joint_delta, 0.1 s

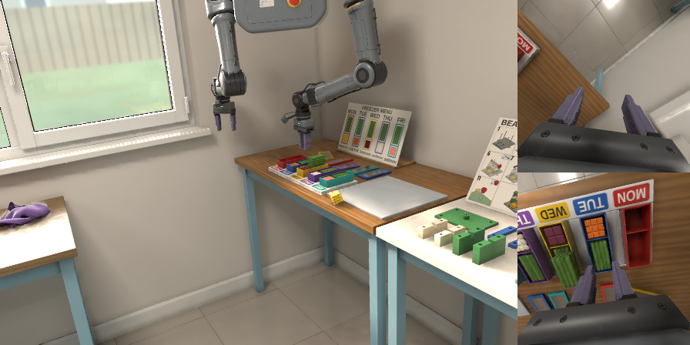R joints -10 14 -53 95 -1 -78 106, 203 -22 913, 0 0 -100, 77 64 0, 30. L joints -19 -9 26 111 -8 -90 -29, 285 360 993, 0 0 -100, 18 98 0, 66. Torso joints 720. Base. Camera -1653 -278 1400, 92 24 -30, 22 -97 -9

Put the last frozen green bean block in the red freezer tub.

R482526496526507506502500
